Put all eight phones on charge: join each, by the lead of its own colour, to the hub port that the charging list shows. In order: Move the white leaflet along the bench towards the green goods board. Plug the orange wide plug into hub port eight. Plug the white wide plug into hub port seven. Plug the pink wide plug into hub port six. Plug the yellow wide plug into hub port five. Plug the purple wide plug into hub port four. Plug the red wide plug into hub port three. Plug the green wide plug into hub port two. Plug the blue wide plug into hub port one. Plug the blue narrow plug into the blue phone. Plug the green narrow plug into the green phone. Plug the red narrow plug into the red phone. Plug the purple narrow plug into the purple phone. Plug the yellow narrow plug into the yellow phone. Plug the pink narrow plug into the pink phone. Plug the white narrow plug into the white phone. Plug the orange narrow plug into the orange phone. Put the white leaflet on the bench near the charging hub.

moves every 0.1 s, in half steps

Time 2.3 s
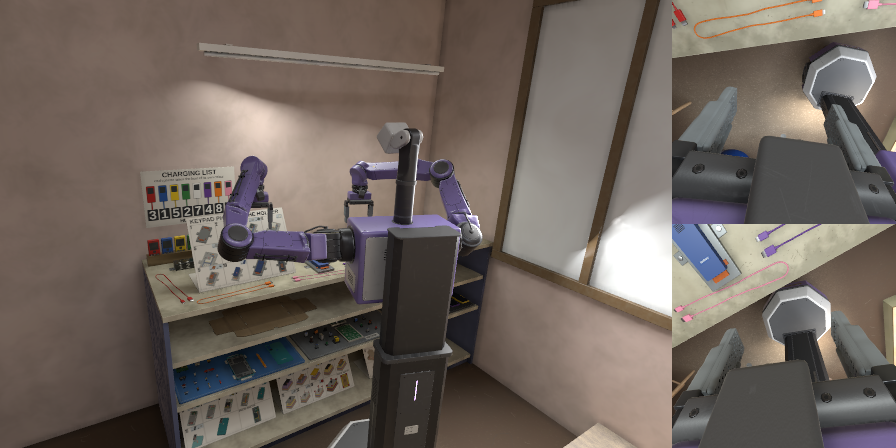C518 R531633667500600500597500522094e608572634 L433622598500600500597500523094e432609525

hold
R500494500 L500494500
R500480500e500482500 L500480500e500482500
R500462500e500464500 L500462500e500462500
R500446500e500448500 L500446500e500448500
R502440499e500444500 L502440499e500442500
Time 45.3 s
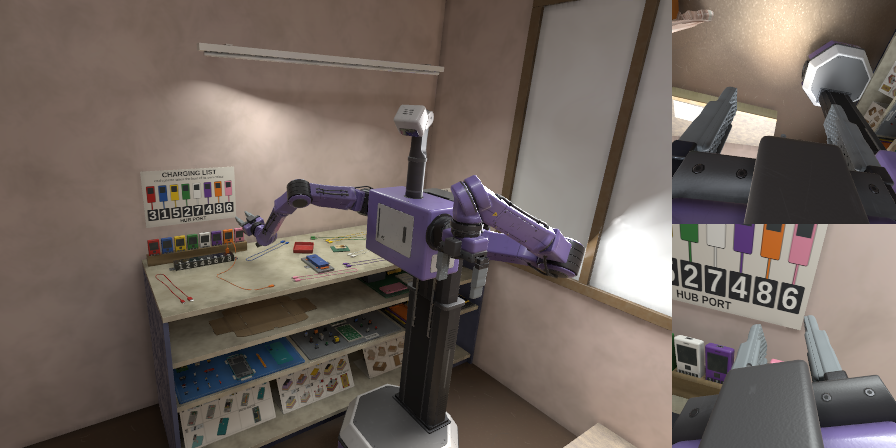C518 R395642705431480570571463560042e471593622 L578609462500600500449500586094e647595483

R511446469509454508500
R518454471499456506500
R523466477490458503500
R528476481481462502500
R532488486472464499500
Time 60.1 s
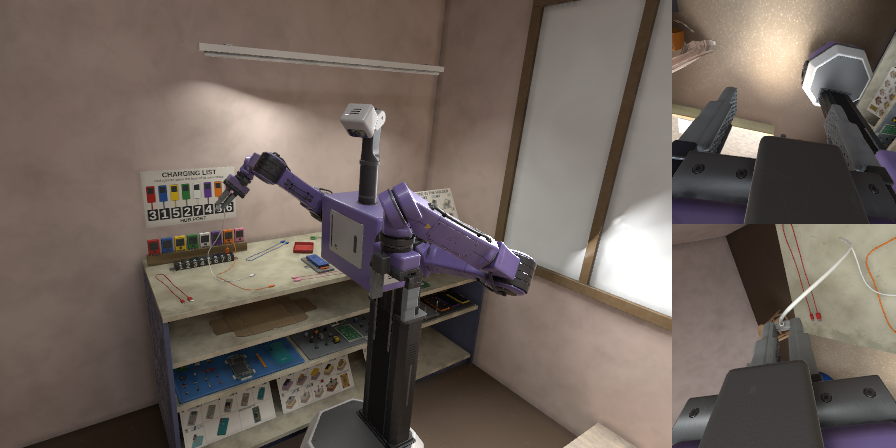C518 R387618646440576476567565537015e449563582 L535609435500600500449500586094e604595457

R478644587567516482500
R481642587566516480500e450654460
R482640586566514478500e462666466
R481638584565514476500
R481634584563514474500
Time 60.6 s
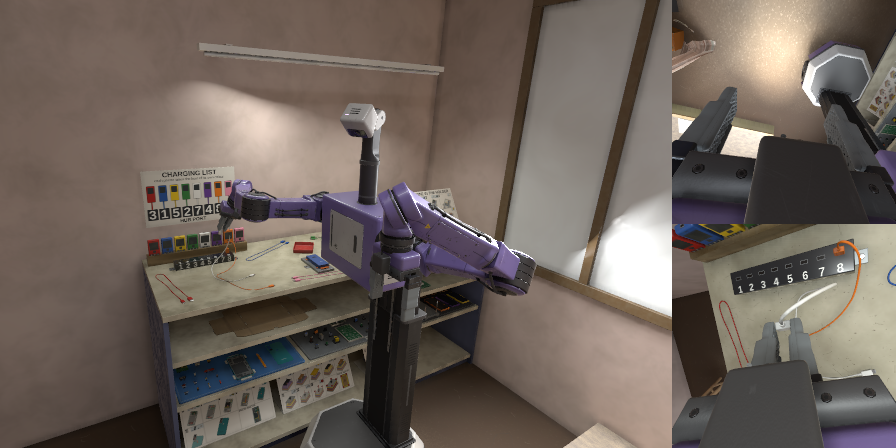C518 R383646663452586517578534552015e438595575 L535609435500600500449500586094e604595457

R484622578555512476500
R483608570547510479500
R482588559534508485500
R480572553521506491500
R477558545
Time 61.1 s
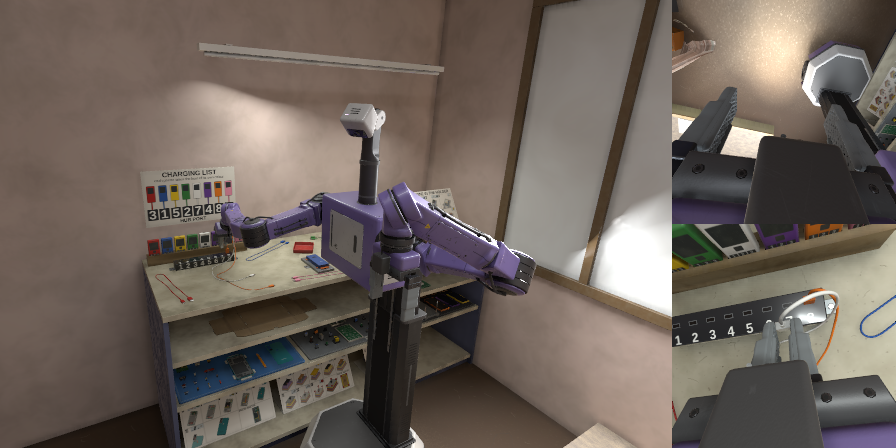C518 R378670679467581548586504552015e436619578 L535609435500600500449500586094e604595457

R476548541504502499500
R477536533e487528535
R484526525500500500500
R491514514
R496506505
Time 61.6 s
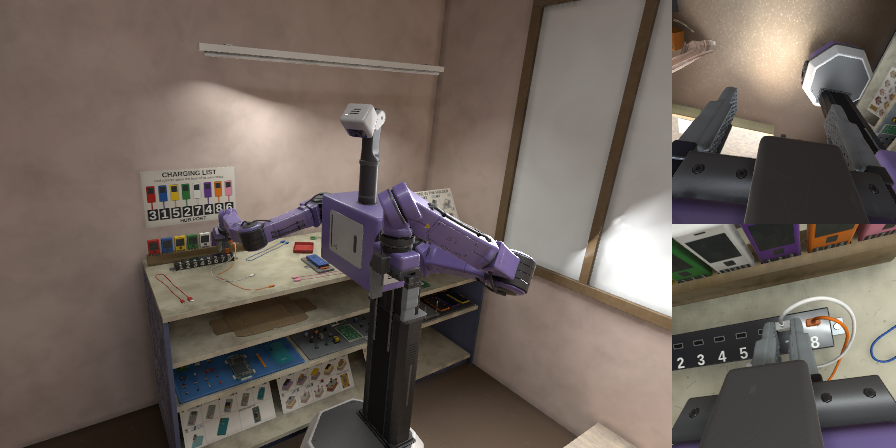C518 R374676685468581549586503551015e433625585 L535608435500600500449500586094e604595457

hold
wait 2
R501506502500500497500
R501512502502500496500
R501516502
R501514502
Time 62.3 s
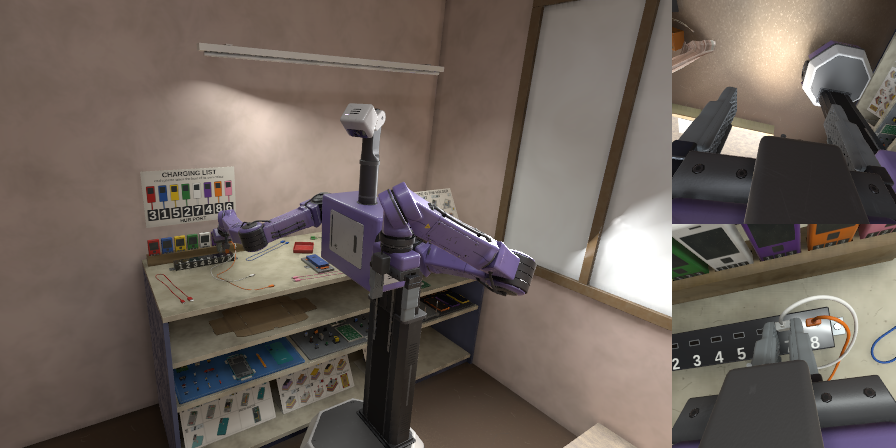C518 R374678685469581549586501552015e434626586 L535609435500600500449500586094e604595457

R500516503499500498500
R500520503
R500524503
R498528501
R497526502498500497500
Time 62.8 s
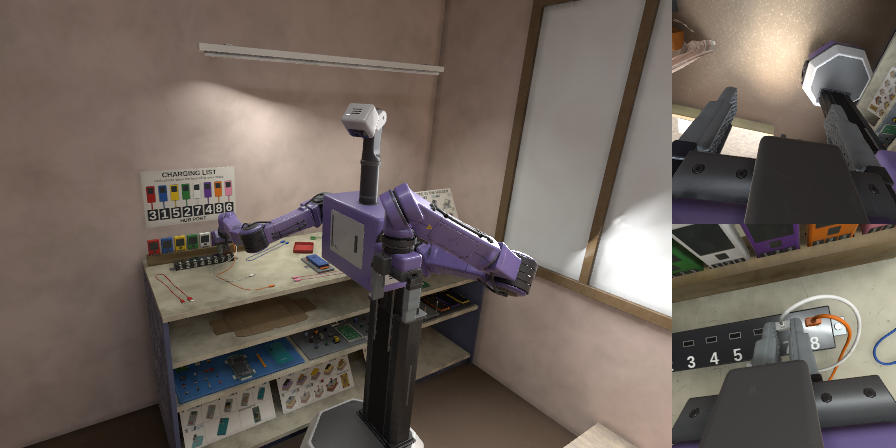C518 R375680685469581550586501552015e434627586 L535609435500600500449500586094e604595457

R497522502
R498506501499500498500
R500498500
R500496500
R500496500500500500500
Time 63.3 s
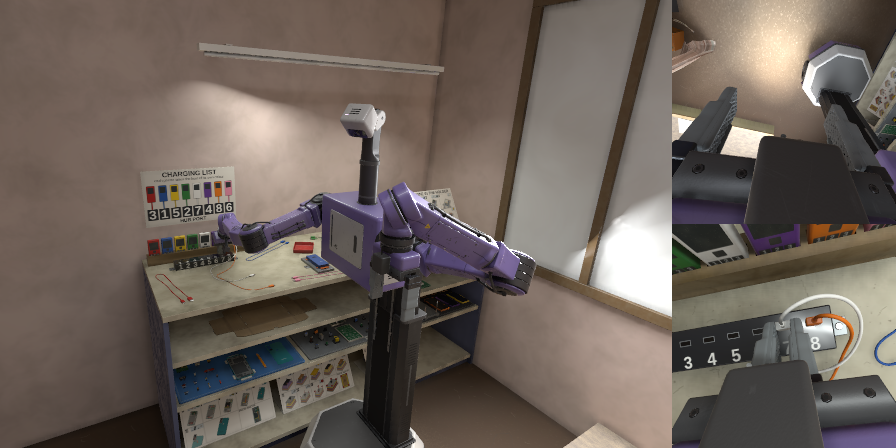C518 R375681685470581549586501552015e434627586 L535609435500600500449500586094e604595457

hold
hold
hold
R500496500501500502510
R500496500501500502506
